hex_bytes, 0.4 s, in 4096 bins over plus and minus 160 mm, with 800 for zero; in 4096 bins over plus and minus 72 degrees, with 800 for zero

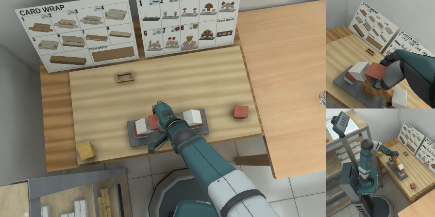R -10 856 147, -17 98 -7, -22 3 97, 45, tips 15 15 124, 21 75 125, 4 74 125. Base. Camera 1087, 1 98 22, 100 -1 0

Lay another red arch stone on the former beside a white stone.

85C80B8B47F08137EDB02800800800800800800800800800800800800
